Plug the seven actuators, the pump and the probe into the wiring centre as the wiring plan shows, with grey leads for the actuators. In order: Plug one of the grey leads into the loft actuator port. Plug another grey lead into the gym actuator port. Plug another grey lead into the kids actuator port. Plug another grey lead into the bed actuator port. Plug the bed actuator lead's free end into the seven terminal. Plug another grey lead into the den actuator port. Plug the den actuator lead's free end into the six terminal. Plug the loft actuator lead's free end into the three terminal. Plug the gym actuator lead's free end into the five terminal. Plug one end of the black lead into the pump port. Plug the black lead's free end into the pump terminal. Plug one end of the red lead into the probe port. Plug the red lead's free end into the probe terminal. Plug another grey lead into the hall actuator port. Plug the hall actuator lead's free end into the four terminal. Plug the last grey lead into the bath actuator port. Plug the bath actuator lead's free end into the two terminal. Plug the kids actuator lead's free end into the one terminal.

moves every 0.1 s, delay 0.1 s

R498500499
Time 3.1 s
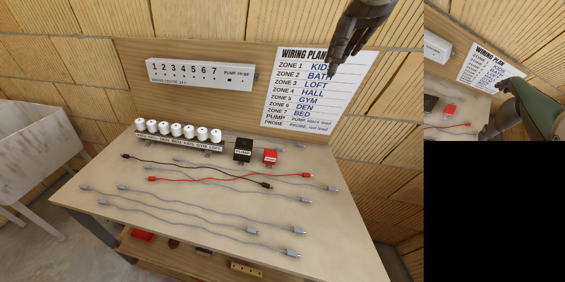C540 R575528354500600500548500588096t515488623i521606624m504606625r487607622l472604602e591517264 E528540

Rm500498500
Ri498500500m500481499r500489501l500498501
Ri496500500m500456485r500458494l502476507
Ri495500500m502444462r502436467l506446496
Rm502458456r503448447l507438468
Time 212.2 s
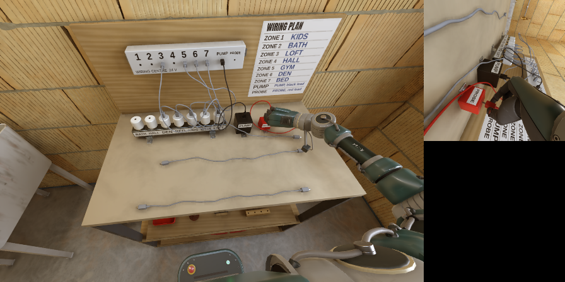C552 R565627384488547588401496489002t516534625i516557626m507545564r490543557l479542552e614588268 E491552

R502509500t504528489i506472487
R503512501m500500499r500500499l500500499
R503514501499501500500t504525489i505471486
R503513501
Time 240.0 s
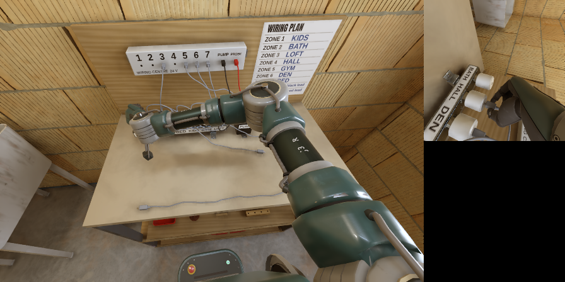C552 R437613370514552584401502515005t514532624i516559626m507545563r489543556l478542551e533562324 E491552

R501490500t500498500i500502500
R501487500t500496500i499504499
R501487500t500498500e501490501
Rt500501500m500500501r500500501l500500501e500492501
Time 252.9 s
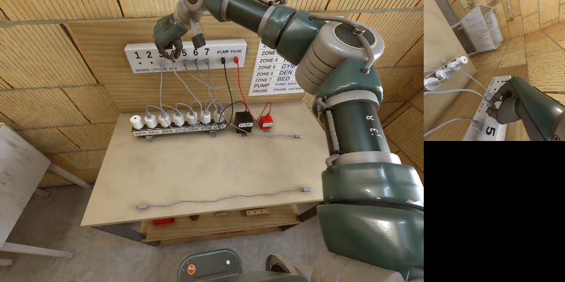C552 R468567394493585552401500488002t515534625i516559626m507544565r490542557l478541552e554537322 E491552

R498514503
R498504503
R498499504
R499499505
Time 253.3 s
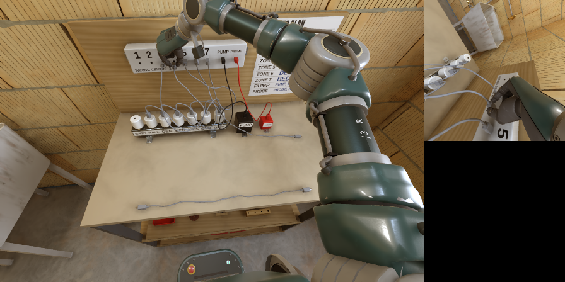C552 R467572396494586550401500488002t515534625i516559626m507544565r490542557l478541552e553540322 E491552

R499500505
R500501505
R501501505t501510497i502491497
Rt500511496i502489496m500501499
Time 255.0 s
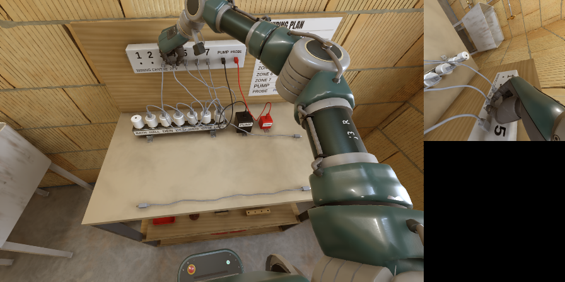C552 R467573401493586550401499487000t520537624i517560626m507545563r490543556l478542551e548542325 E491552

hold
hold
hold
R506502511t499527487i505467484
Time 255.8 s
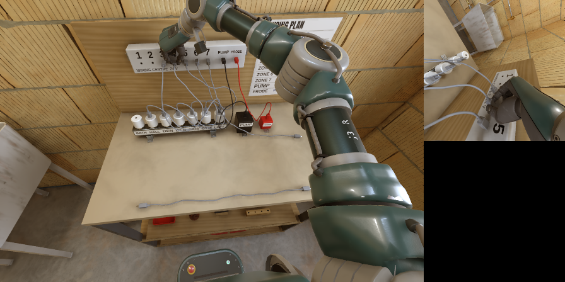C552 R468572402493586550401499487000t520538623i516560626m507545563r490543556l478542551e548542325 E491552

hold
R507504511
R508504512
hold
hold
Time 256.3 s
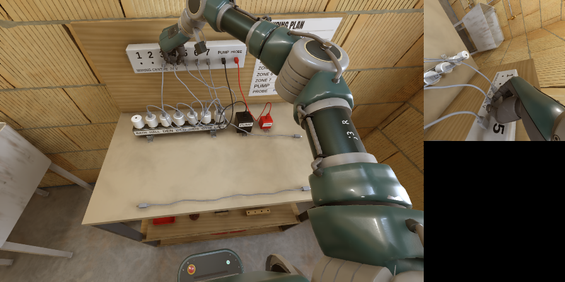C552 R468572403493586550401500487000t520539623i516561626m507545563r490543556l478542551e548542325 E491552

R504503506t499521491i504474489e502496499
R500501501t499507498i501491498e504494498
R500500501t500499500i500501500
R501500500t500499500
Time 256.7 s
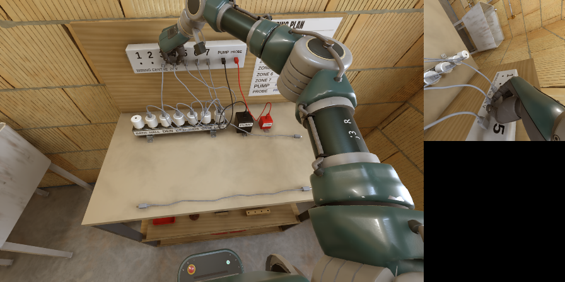C552 R467572401493586550401500488001t520538624i516561627m507545563r490543556l478542551e549541324 E491552

R501501495t500498500i500501500
R501502489t500498500i500501500
R500501483t499494500i499504499m500500502r500499501l500499501
R499499482t497494500i499503498m500501504r500499502l500500503
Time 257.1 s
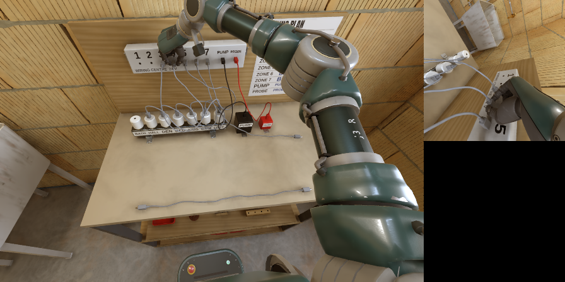C552 R468573398494586551401500489004t520535624i516564627m507545563r490543556l478542551e553540322 E491552

R498499487t496495501i499501499m500500505r500498506l500499504
Rm499498508r500500505l501498506
Rt498498500i500498500r500499503
Rt498499500m500500503r500500502l501500502
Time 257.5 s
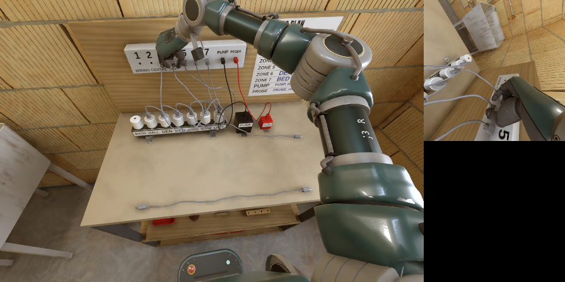C552 R467573394494586551401500489010t516530624i515566626m506543571r490542562l478540557e554539322 E491552

Rm500500502r500500502l500500502
Rm500500502r500500502
Rm500500502r500500502
R499499498l501499501
Rm500500501r500499501
Rr500499501
hold
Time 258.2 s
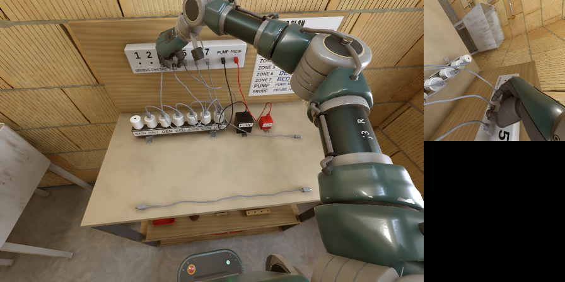C552 R467573394494586550401500489010t515529624i515565625m506543574r490540566l479539560e554539322 E491552

Rr500500501
R500500498t500505500i500495500
R500501498
R500502498t500505500i500495500
Rt500505500i501495500
Rt500504500i501495500
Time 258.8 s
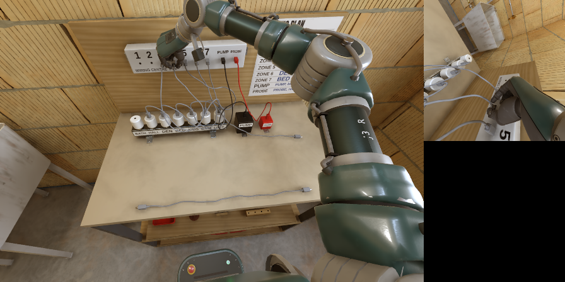C552 R467574394494586550401500489002t515534624i516559626m506543574r490540566l479539560e555540322 E491552

Rt500504500i501495500
R499499500t500505500i500495500
R500499502i500499500
R501500504t500502499i500497499
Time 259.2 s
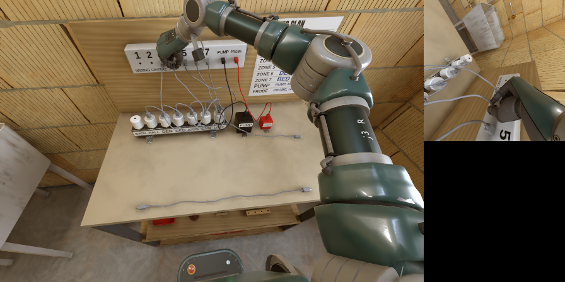C552 R468574395494586550401500489000t516538625i516556626m506543574r490540566l479539560e554540322 E491552

R501501507t500509497i502489497m500500499r500500499l500500499
R501502509t501515495i503482494m500500497r500500497l500500497
R502502512t500519493i503479492l501500497
R502502513m500500497r500500497
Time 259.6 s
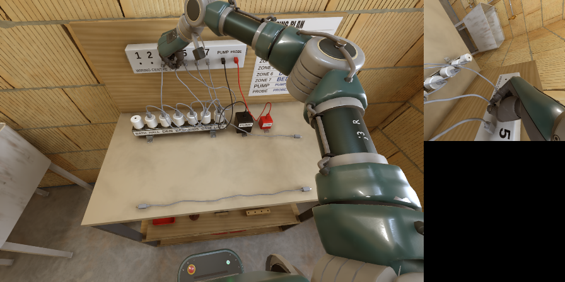C552 R468574397494586550401500488000t518539625i518554626m506543572r490540564l479539557e552541324 E491552

R502502512t499518493m500500497r500500497l501501497
Rm500500497
Rm500500497r500500497
Rm500500497r500500497l500500498
R501502506t496515494i498482492m500500498r500500498
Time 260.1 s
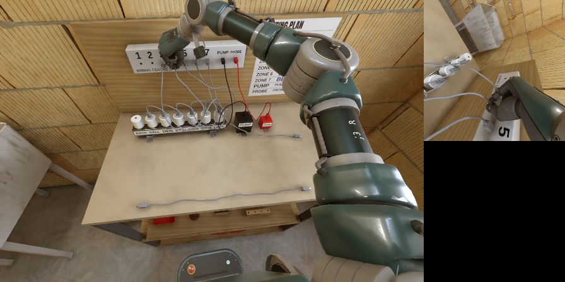C552 R468574399494587550401500488000t521540624i522554627m506543567r490540560l479540554e551542325 E491552

R500501501t495504497i497491495m500500502r500500502l500500502
R500500499t495493500i494506499m500500506l500499504e504494499
Rt495489500i494510499m500500506r499500506
R500498501t496488501i496511500m500500505
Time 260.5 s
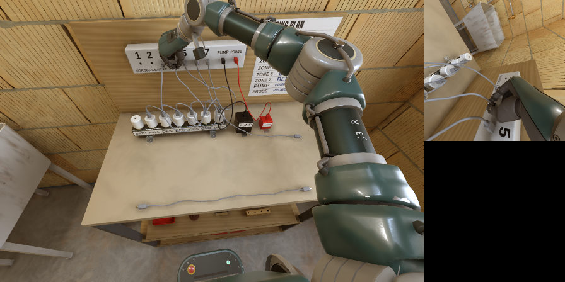C552 R468574397494587550401500488000t518538624i518556625m506543571r491540562l479539556e553540323 E491552

Ri496510500l500500502
Rt499497500i496509500r500500502
Ri496509500
Rt500501500l500500501
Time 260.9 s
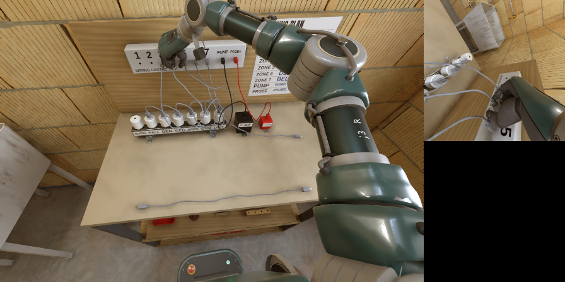C552 R468574397494586550401500488011t515528624i515565625m506543574r490540566l479539559e553540323 E491552

R499495492t500496500i498506500
R500486478i500501500
R502481467499502502500i500499500
R502483461496504506500i501497500
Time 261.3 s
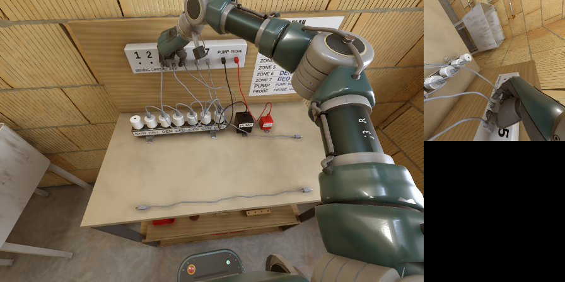C552 R468570390494586550401499490018t515525624i514571625m506543574r490540566l478539559e559536320 E491552

R501490462493506511500
R500496467491508513500e527500492
R500500471491509514500e527502491
R500501471491509515500e526503491
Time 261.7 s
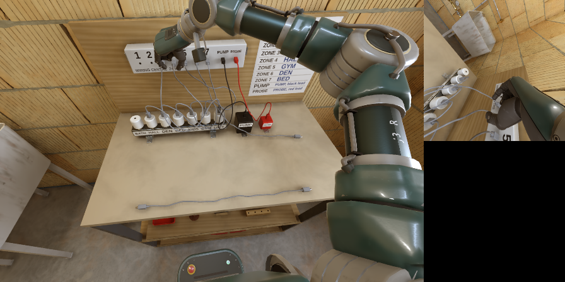C552 R469567377485589543401484499017t515524624i515569625m506543574r490540566l478539559e570535317 E491552

R499504469490509515500e524504491
R498505469489509514500
R496508470489510513500
R495511471489511512500
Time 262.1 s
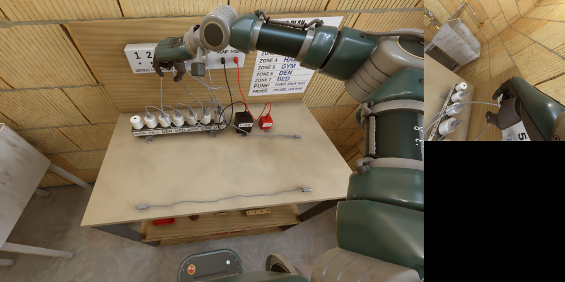C552 R468569365471590533408464516017t515524624i515569625m506543574r490540566l478539559e580536313 E491552

R494514469488511511500
R493517468487510511500
R491520468487511511500
R490521469487511510500
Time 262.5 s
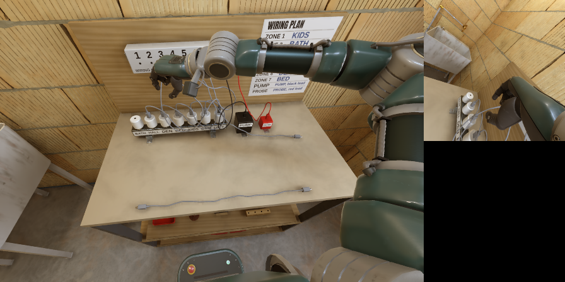C552 R465576350459589522420454538017t515524624i515569625m506543574r490540566l478539559e584541312 E491552

R489523469486511509500
R488525469486512509500
R487527469486512508500
R487527469486511508500
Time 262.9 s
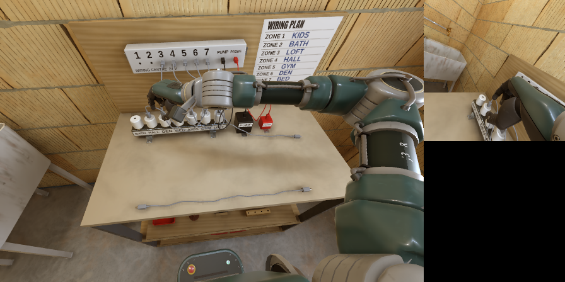C552 R460585339451586513432454557017t515524624i515569625m506543574r490540566l478539559e582559314 E491552

R487528469486511507500
R487529468486512507500
R487529466486512506500e482541498
R486529465486512505500e479540497
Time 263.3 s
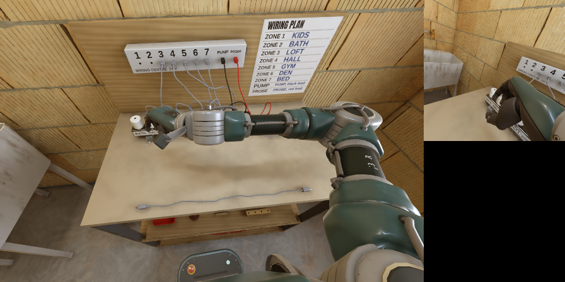C552 R455597326444583504448461576017t515524624i515569625m506543574r490540566l478539559e576577314 E491552

R486530464486513504500e475540496
R486530463486514503500
R487529462486514500500
R487527461487514497500
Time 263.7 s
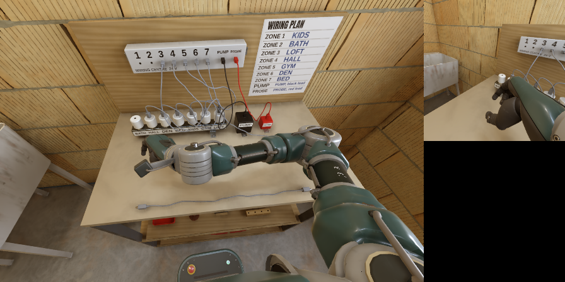C552 R449611309440580498468479592017t515524624i515569625m506543574r490540566l478539559e564594311 E491552

R488527460488514495500e456532491
R488528460489513493500e454529488
R490531467491511493500e463526485
R493535476493508495500e478522484
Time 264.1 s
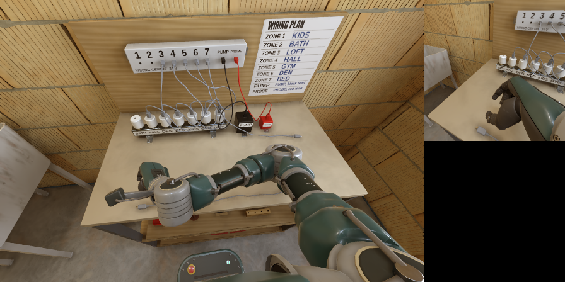C552 R445621295444583495483494598017t515524624i515569625m506543574r490540566l478539559e546607306 E491552

R496537486496505497500e494517486
R498534494e503512489
R500524498
R500511499
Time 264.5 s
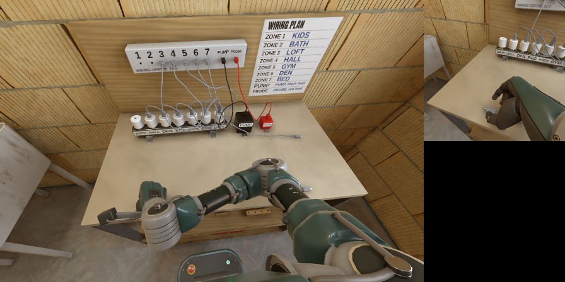C552 R444636290447585495490500599017t515524624i515569625m506543574r490540566l478539559e546613301 E491552

hold
R499500499
hold
R499503499t501504500i500497500
R499509499500499500500
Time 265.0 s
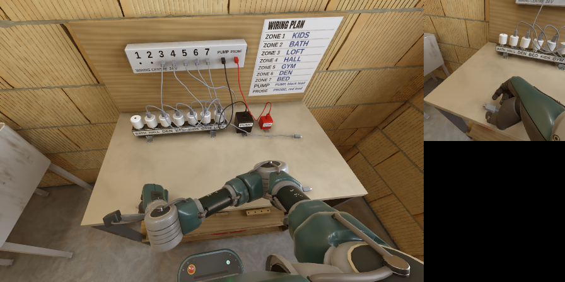C552 R444637290447585495489500599017t515524624i515569625m506543574r490540566l478539559e546613301 E491552

R499513499t500504500i500497500
R500512499t500504500i500497500
R499508499i500497500
Rt500503500i500497500
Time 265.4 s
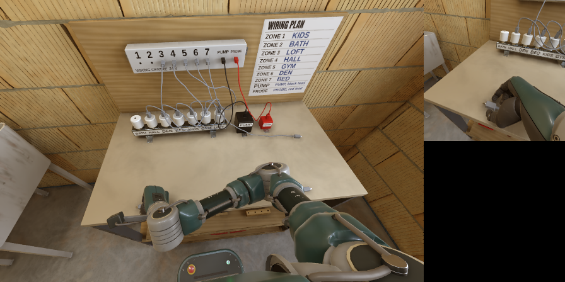C552 R444642290447585494489500599010t516529624i515566625m506543574r490540566l478539559e548614300 E491552

Rt499503500i500497500
Rt499504500i500496500
Rt499504500
Rt499505500i500496500
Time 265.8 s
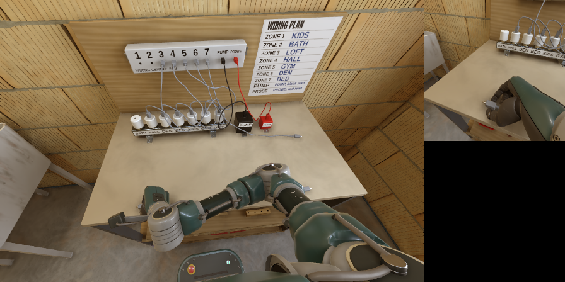C552 R444642290447584494488500599007t516531625i516562625m506543574r490540566l478539559e547614300 E491552

Rt498505500i500496500
Rt498506499i500496500
Rt498503499i500498500
R499502500t499509497i501493498m500500499r500500499
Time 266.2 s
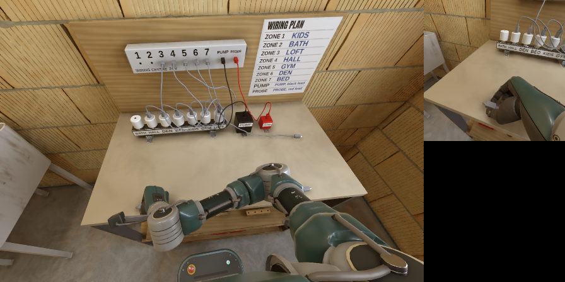C552 R444641290447584494488500599003t517533625i516559626m506543574r490540566l478539559e547614300 E491552

Rt500515495i502488495m500500497r500500497l501501498
Rt500519493i503484493l501501497
Rm500500497r500500497
Ri503484494m500500497r500500497l501500498
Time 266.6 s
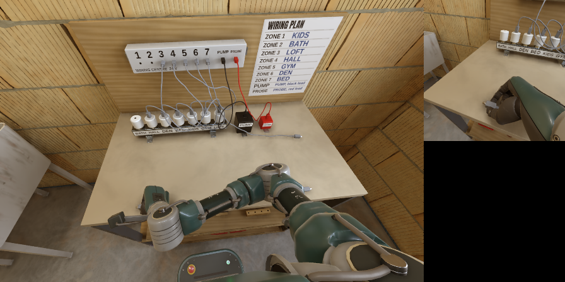C552 R444642290447585494489500599001t517535624i516559625m506543571r490540563l479540557e548614300 E491552

R500498499t500516495i502485495m500500497r500500497l501500498
R500485499m500500497r500500497l500500498e497493507
R499471501501499499500t500512496i502488496m500500497r500500497l500500498e492488512
R496461504502498498500t500507498i501493498m500500497l500500498e485484516
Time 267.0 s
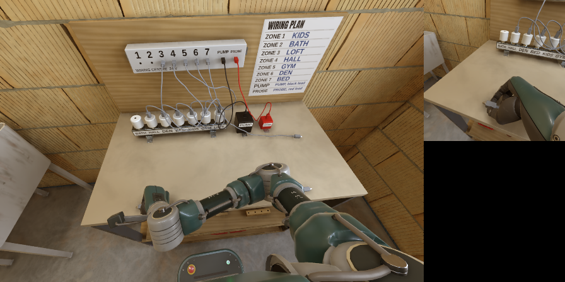C552 R444638290447585494489500599001t516535624i516559625m507544568r490540560l479540555e546612302 E491552

R493463509505496495500t500506498m500500497r500501498l500501498e482480518
R488478516508493491500m500501498
R485492521510491489500i501493498l500501499
R484496522511490488500r500502499
